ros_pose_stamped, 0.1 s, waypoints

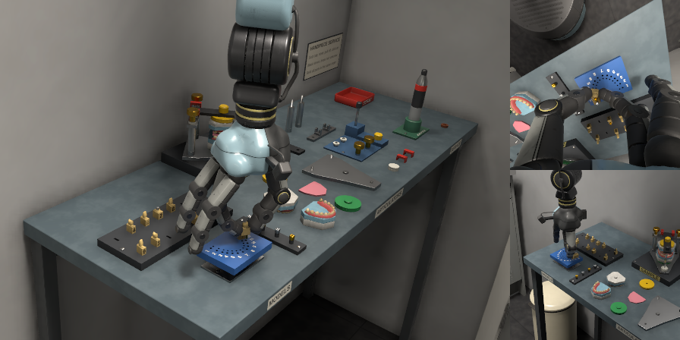R 488 306 71, 0 -1 -100, 22 97 -1, 9, tips 0 -17 175, 30 94 176, 0 15 178, -30 95 177. Camera -159 841 589, 68 -57 -45, -60 -79 9
pose: {position: {x: 0.4883, y: 0.3063, z: 0.0709}, orientation: {x: 0.113, y: 0.994, z: -0.006, w: 0.001}}
gripper: {position: 0.0091}
thumb: {thumb_x: 0.0000, thumb_y: -0.0170, thumb_z: 0.1754}
index: {index_x: 0.0303, index_y: 0.0944, index_z: 0.1761}
middle: {middle_x: 0.0000, middle_y: 0.0155, middle_z: 0.1777}
ring: {ring_x: -0.0303, ring_y: 0.0946, ring_z: 0.1766}

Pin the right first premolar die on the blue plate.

pose: {position: {x: 0.4909, y: 0.3057, z: 0.0671}, orientation: {x: 0.119, y: 0.993, z: -0.003, w: 0.002}}
gripper: {position: 0.0000}
thumb: {thumb_x: 0.0000, thumb_y: -0.0058, thumb_z: 0.1706}
index: {index_x: 0.0303, index_y: 0.0940, index_z: 0.1763}
middle: {middle_x: 0.0000, middle_y: -0.0032, middle_z: 0.1698}
ring: {ring_x: -0.0303, ring_y: 0.0944, ring_z: 0.1767}
